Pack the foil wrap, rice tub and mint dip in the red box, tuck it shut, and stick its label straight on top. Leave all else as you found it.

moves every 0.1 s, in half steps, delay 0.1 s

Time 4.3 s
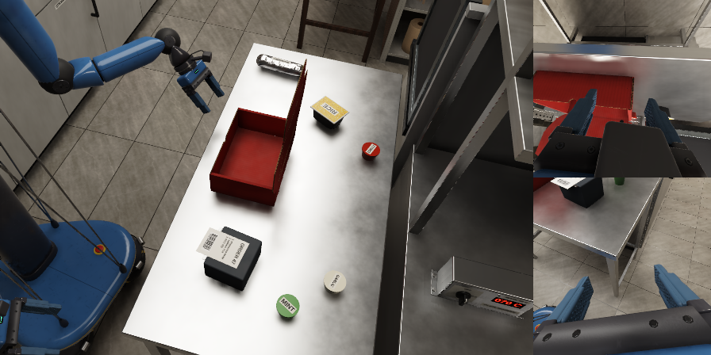C553 R407737319576564511528483406094e314700375 L476741499558576471545500589076e373699476

B511518505
B518527508
B523535510
B527543512
B529549514
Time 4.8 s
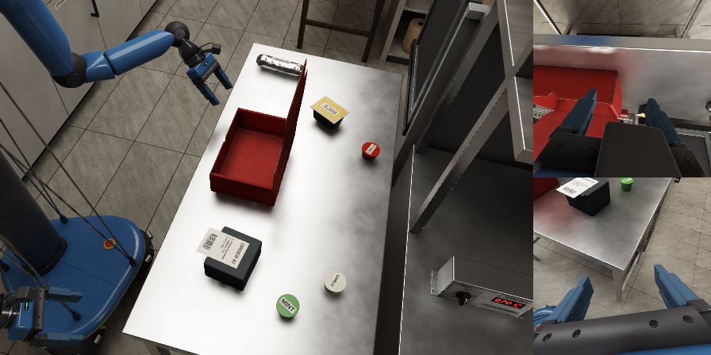C553 R420737328576564513530483406094e326700383 L485741510559576472543500590076e383699485

B532552515
B533554515
R498498500 B534555515
B533555515
B532552515
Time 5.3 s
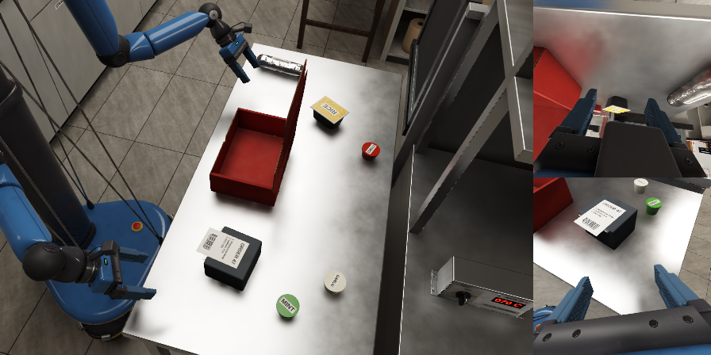C553 R453737354575564517536483408094e356700403 L508741540560576475538500593076e407699509

B529548514
B526542512
B522535510
B517527508
B511518505
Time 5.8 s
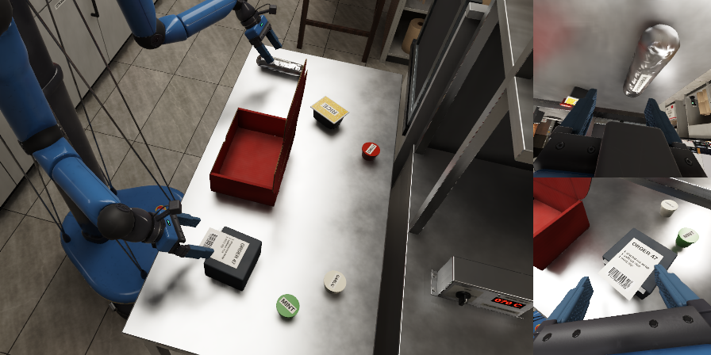C553 R481737379573565521540483410094e381700423 L526742567561577478533501594076e427699531

B505508502
hold
hold
L495494492
L501500494
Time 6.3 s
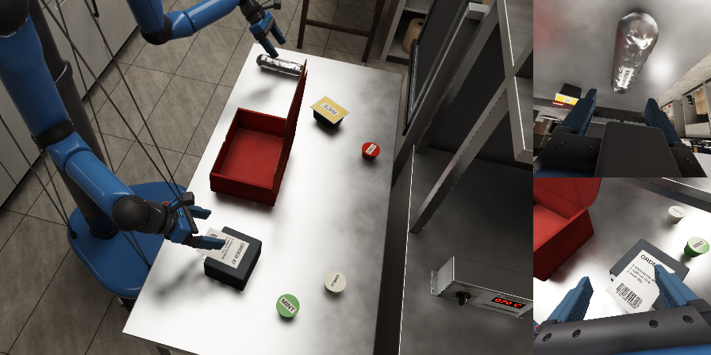C553 R485737383573564522541483410094e385700427 L529741572561576479532500595076e430699535

L516516495
L526528494500498500500
L525526492
L517518493
L508508495
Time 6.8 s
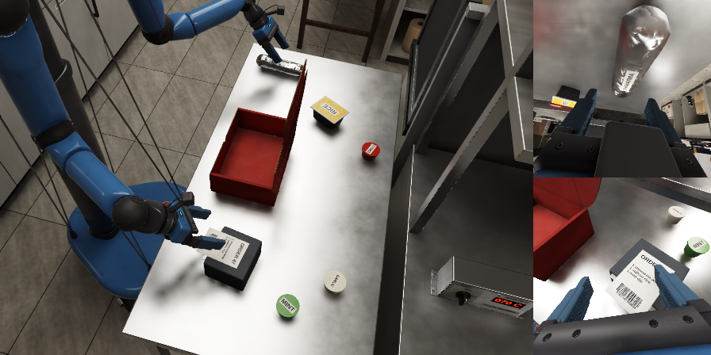C553 R486737384573564522541483410094e385700427 L533746570561576480532500595076e432699535

hold
L500500500
hold
hold
hold
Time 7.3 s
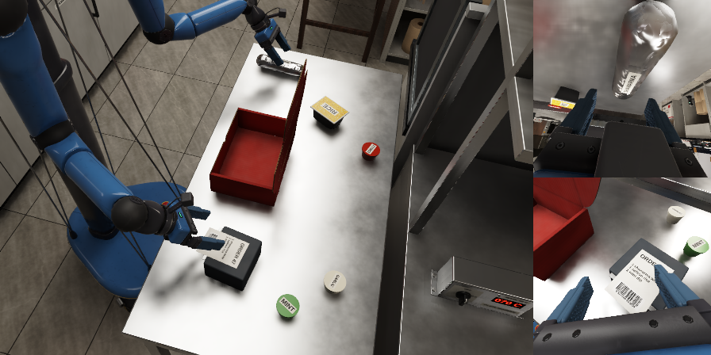C553 R485737383573564522541483410094e385700426 L534747569561576480532500595076e433698535

L500498502
hold
hold
hold
L506526501500502500490
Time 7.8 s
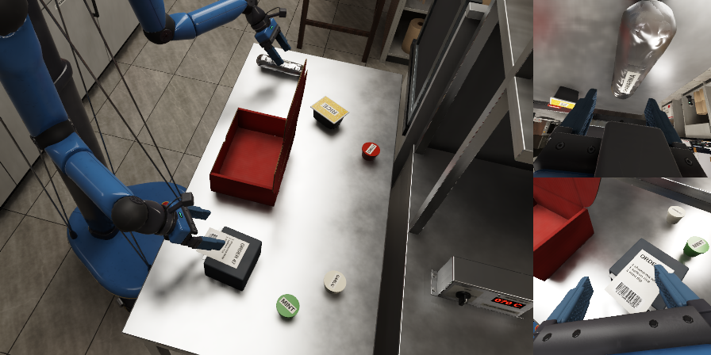C553 R485737383573564522541483410094e385700426 L534747569561576480532500595076e433698536

L514552501
L512552499
L508540499
L504530500
L502520498
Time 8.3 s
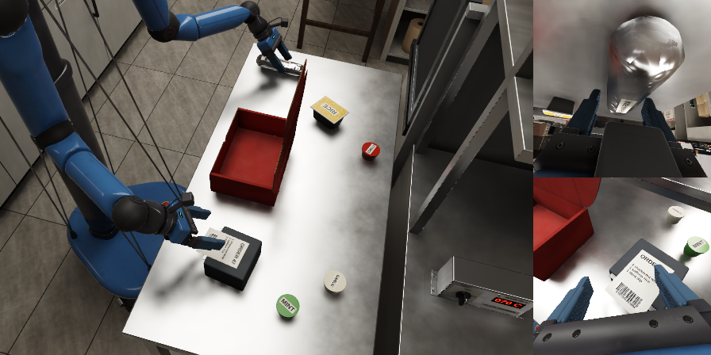C553 R485737383573564522541483410094e385700426 L537757570561576479532500595066e436698537

hold
L500500500
hold
hold
L500500500500500500495
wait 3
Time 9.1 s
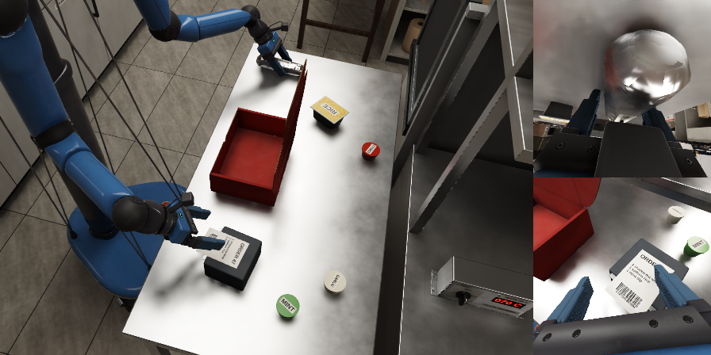C553 R485737383573564522541483410094e385700426 L537760569561576479532500595066e437697538

hold
L500500500500500500495
hold
L500500500500500500495
hold
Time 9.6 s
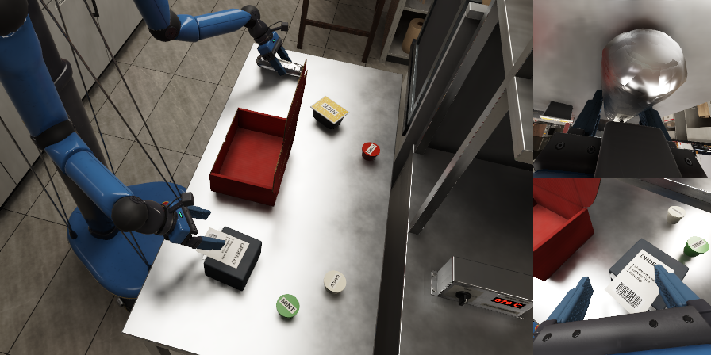C553 R485737383573564522541483410094e385700426 L537760569561576479532500595056e437697538

hold
hold
L500500500500500500495
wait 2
L500478498500502500500
L497454490500508500500
L495434468500516500500
L491426443500522500500
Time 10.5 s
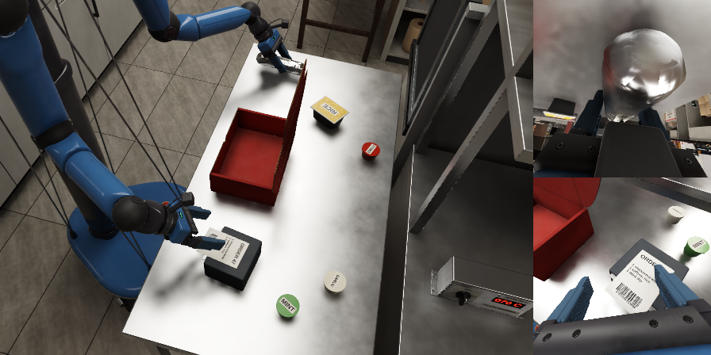C553 R486737383573564522541483410094e385700426 L537756569561576478535500594054e436698537

L488428423500528500500
L487438411500530500500
L484450403500532500500
L484460399498534500500
L481468397498536500500
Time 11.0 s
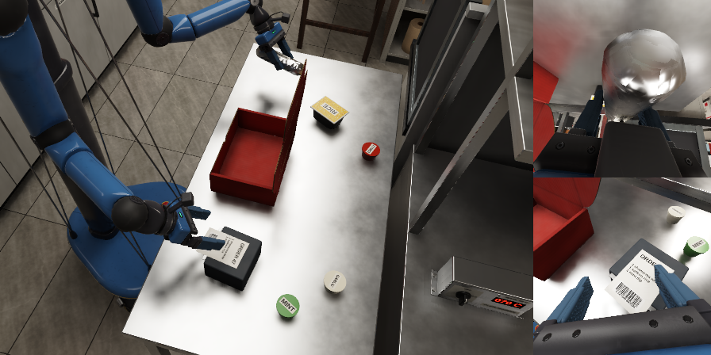C553 R485737383573564522541483410094e385700426 L533738547553577464557499582054e431699532

L479474397498536500500
L477480396498536500500
L477484394500536498500
L477488394500536498500
L475492394498536500500
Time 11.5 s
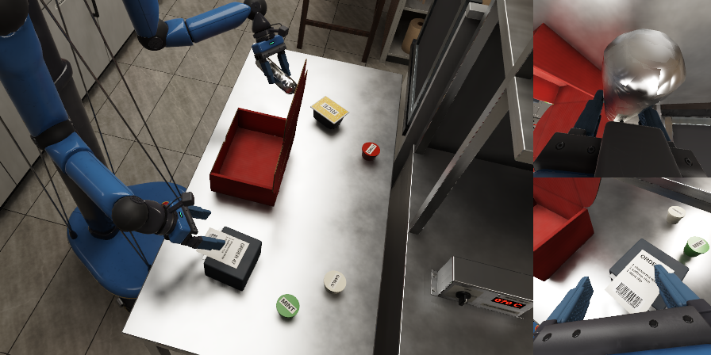C553 R485737383573564522541483410094e385700426 L528732519538577449581499558054e429699528

L477494396498536500500
L479496395500534500500
L483498393500534500500
L485498395498532500500
L489500395498530500500
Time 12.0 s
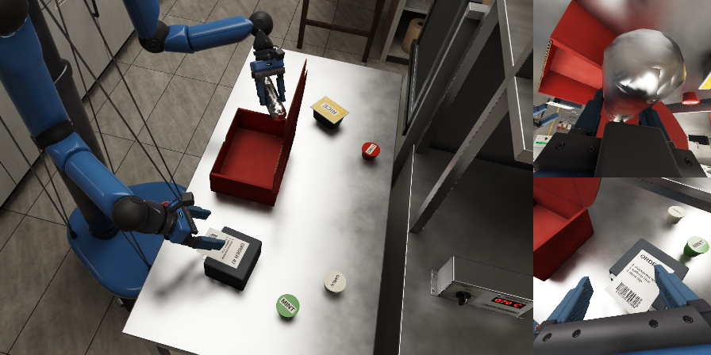C553 R485737383573564522541483410094e385700426 L522732490519577439596499529054e432699525

L493504394500530500500
L497506396500528500500
L500508404498524500500
L501506422498518500500
L503504446500512500500
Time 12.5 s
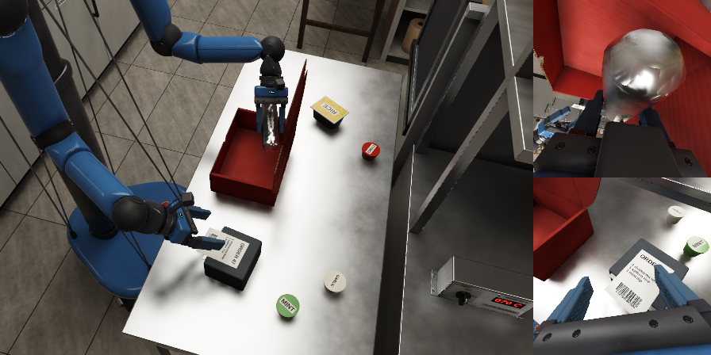C553 R485737383573564522541483410094e385700426 L520734462502577436600500502054e442697519

L502502472
L501498492
hold
hold
L500518500
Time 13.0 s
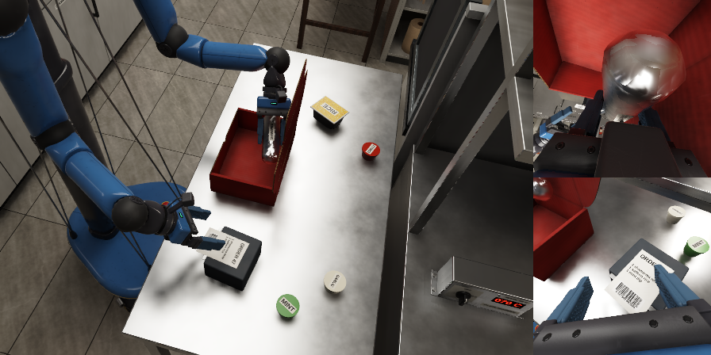C553 R485737383573564522541483410094e385700426 L520735454498577436600500497054e446696516

L500540500
L500558500
L500566502
L500566502500500498500
L500560502
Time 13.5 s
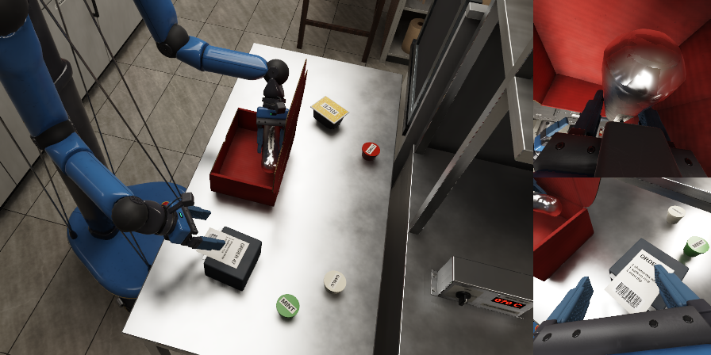C553 R485737383573564522541483410094e385700426 L521747454498577436600500497054e446695516

L500542502
L500526502
L500518502
L498516502
hold
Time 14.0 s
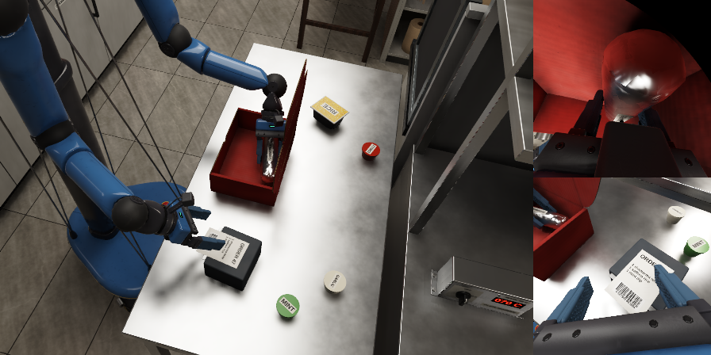C553 R485737383573564522541483410094e385700426 L521759454498577436600499497054e448695516

hold
L500502500
hold
hold
L500498500
hold
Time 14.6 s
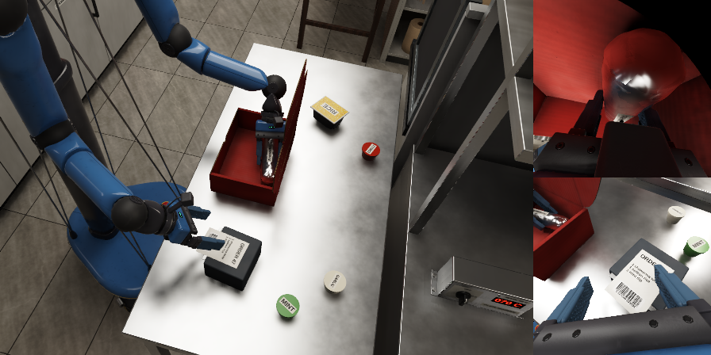C553 R485737383573564522541483410094e385700426 L521759455499577436600499497054e448695516

hold
hold
L500500500500500500510
L500500500500500500509
hold
hold
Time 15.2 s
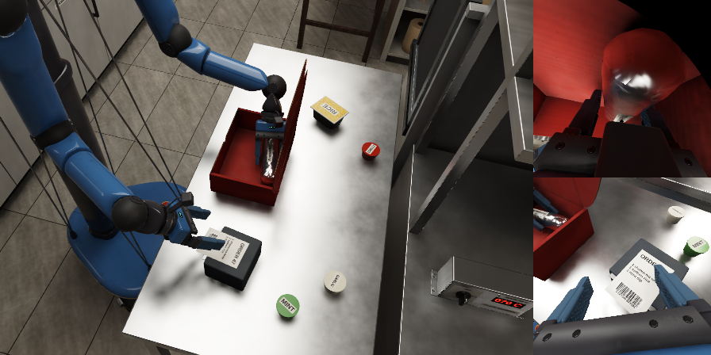C553 R485737383573564522541483410094e385700426 L521759455499577436600499497064e448695516

L500498500
L500482500
L498462502
L498446502
L498436502
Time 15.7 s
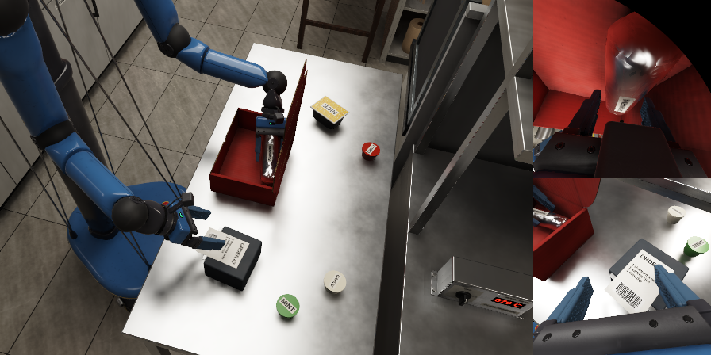C553 R485737383573564522541483410094e385700426 L521754455499577436600499497063e447695516

L491434511
L480438524
L476448530
L476458528
L485474517
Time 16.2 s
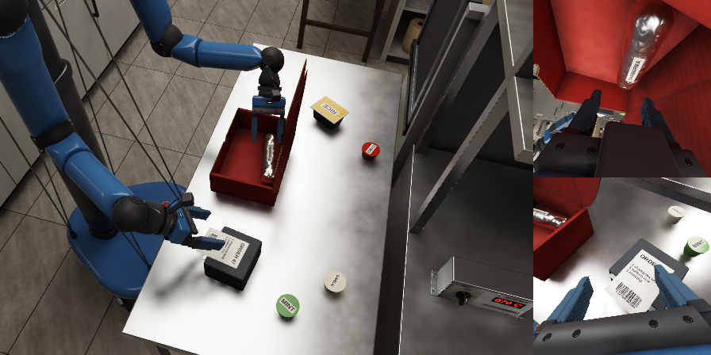C553 R485737383573564522541483410094e385700426 L517737460499577436600499497063e441697519

L495492506
hold
hold
hold
hold
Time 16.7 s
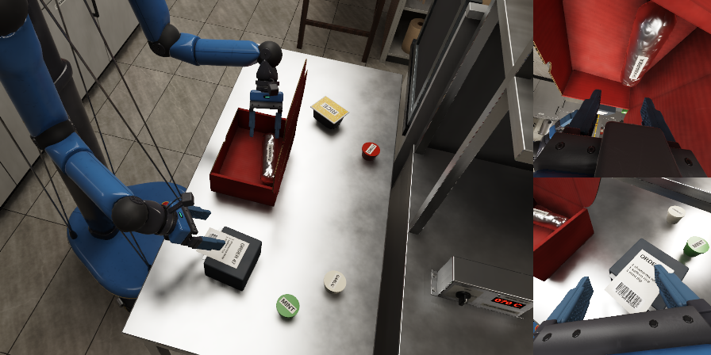C553 R485737383573564522541483410094e385700426 L516736461499577436600499497063e439698520

hold
hold
hold
L500496520500500500531
L502494544
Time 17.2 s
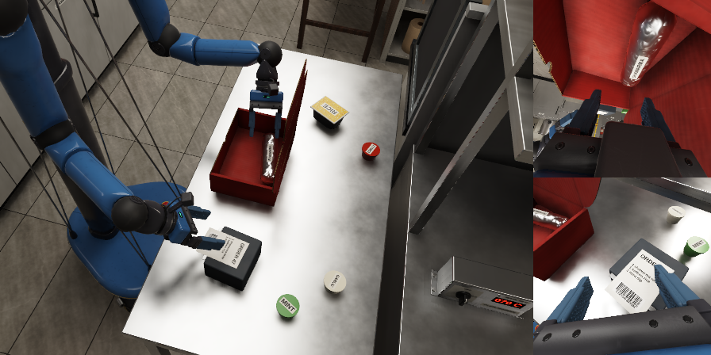C553 R485737383573564522541483410094e385700426 L515735462498577436600499497063e439698520

L504492570
L507492590500498500500
L516492597504488502500
L522494598508480501500
L532496598510474501500
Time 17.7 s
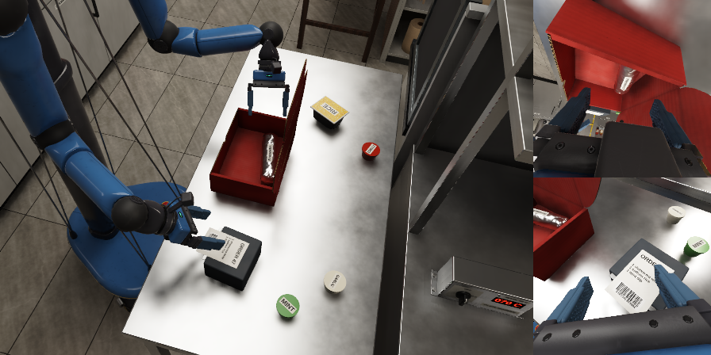C553 R485737383573564522541483410094e385700426 L519733484502578437600500503094e438698524

L540498595510468501500
L553500588508466501500
L567502579506464501500
L582504565502462500500
L593504552500462498500
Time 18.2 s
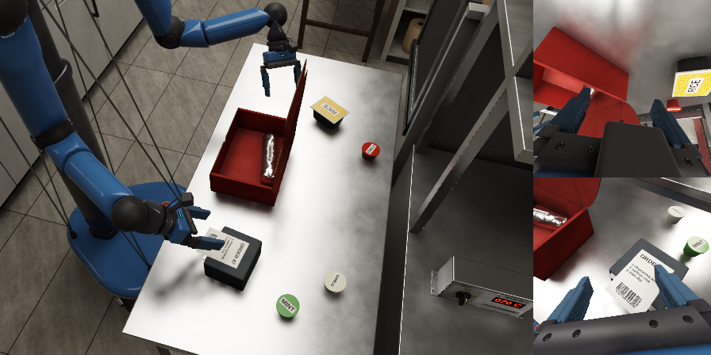C553 R485737383573564522541483410094e385700426 L533733508519582446594500534094e442697528

L599504536498462496500
L602508524496462496500
L601516514494464495500
L595522502493468493500
L575534488496476494500
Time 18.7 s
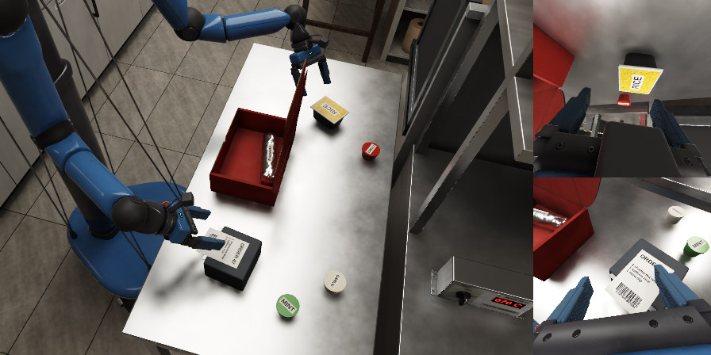C553 R485737383573564522541483410094e385700426 L560736516539579452577500563094e457691532

L554544475498484496500
L538542473
L524532476
L513518485500498498500
hold
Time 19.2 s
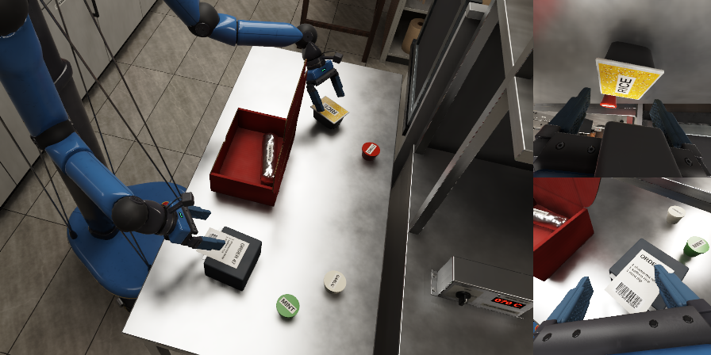C553 R485737383573564522541483410094e385700427 L572746510545577455571500571094e467686530

hold
hold
L509526489
L516550481
L515550485
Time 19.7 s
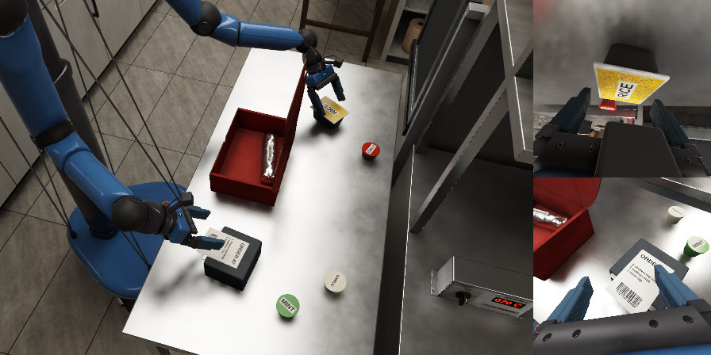C553 R485737383574564522541483410094e385700426 L573751508546576455570500571094e469685529

L507540493
L502530496
L500518498
L500508500
hold
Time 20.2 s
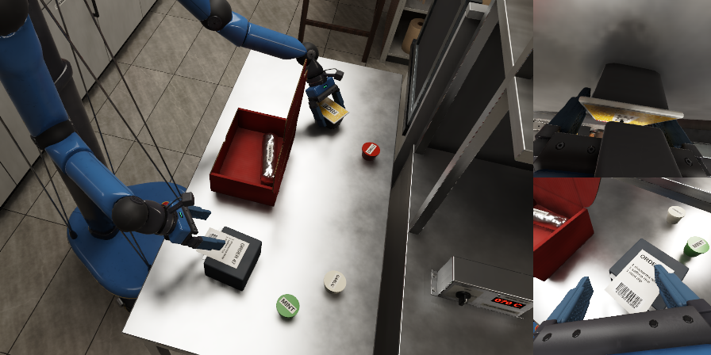C553 R485737383573564522541483410094e385700426 L575760507546576455570500571094e476679529

hold
hold
L500500500500500500493
hold
hold
hold
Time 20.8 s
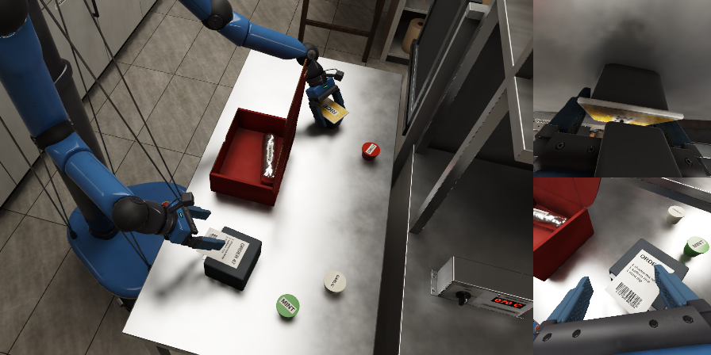C553 R485737383573564522541483410094e385700426 L575760507546576455570500571094e477679529

L498500498500500500493
hold
hold
L500500500500500500493
L500500500500500500504
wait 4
L498486500
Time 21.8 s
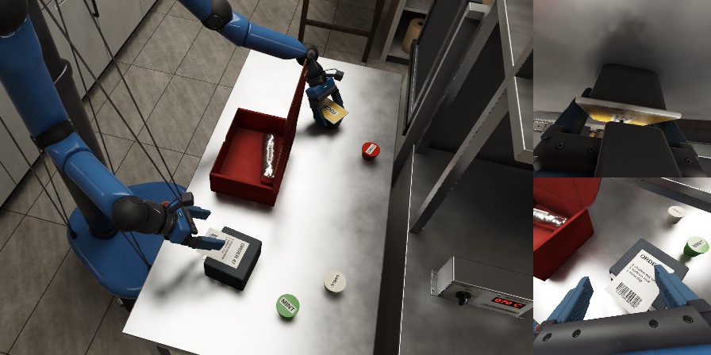C553 R485737383573564522541483410094e385700426 L575760506546576455570500571086e477679529

L492472503
L471458508500502500500
L443454513500506500500
L421452519500514498500
L411452521500522500500
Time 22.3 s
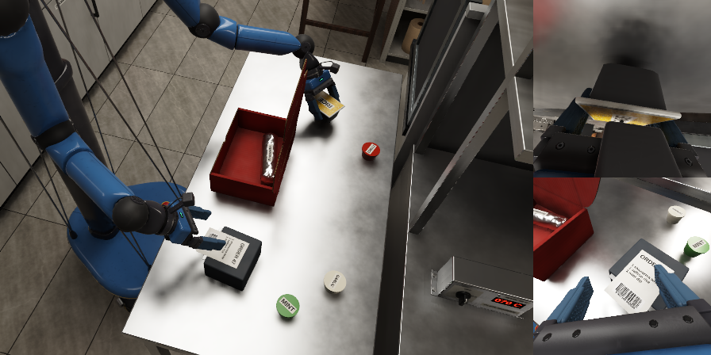C553 R486737383573564522541483410094e385700426 L569752508545577454572500570086e465687529

L407454520498528500500
L405458516498530500500
L404460502500532500500
L403460488500532500500
L405464468500534502500
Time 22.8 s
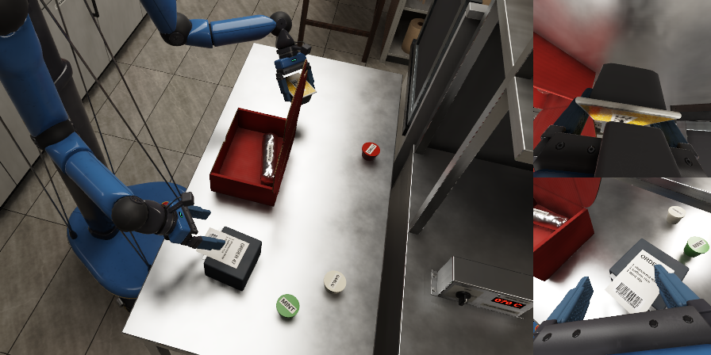C553 R485737383573564522541483410094e385700426 L543740512533577445587499550086e445696530

L411468449498534502500
L420472432498534500500
L429478424500534500500
L439482415500534500500
L444484408498534500500
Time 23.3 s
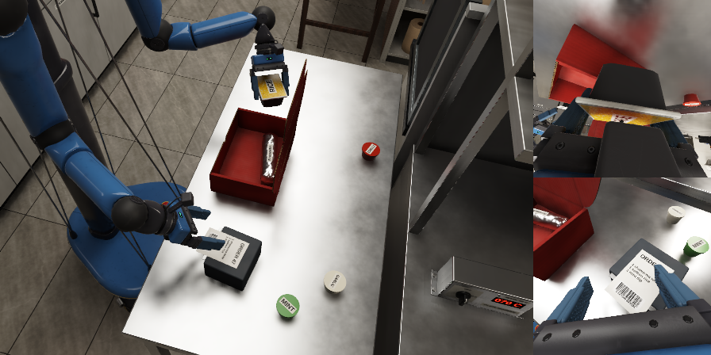C553 R485737383573564522541483410094e385700426 L519732498514577438598499521086e433699527

L450488406498532500500
L454490404498530500500
L456494401498528500500
L460496403498526500500
L464500401498526500500
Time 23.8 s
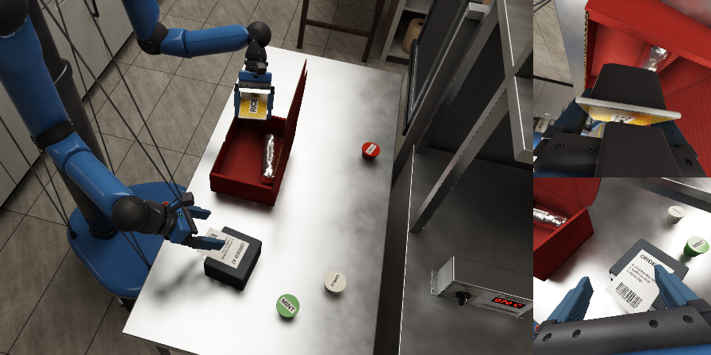C553 R485737383573564522541483410094e385700426 L505730473496577436600499493086e431699523

L468504400500524500500
L474510402500520500500
L480516405498518500500
L490516423498512500500
L496514446
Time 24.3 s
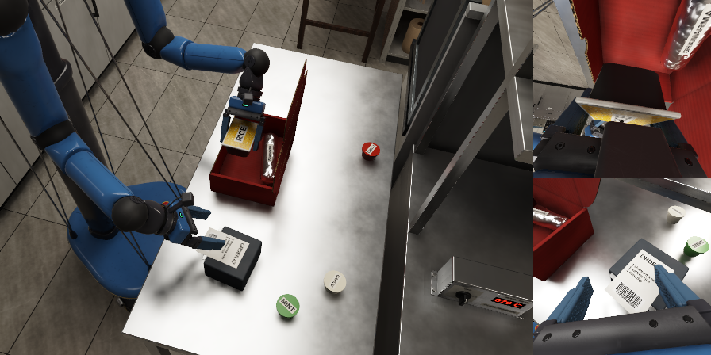C553 R485737383573564522541483410094e385700427 L497732446482577439596500472086e436698517

L500508472
hold
hold
hold
L500518500
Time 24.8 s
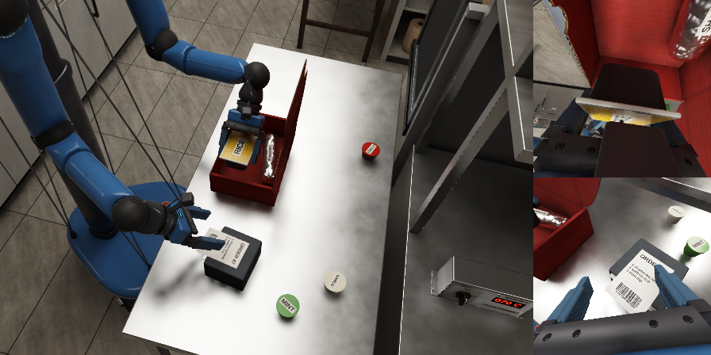C553 R485737383573564522541483410094e385700426 L496734439481577439595500470086e438697514

L500540500
L500558500
L500566502
L500564502
L500558502
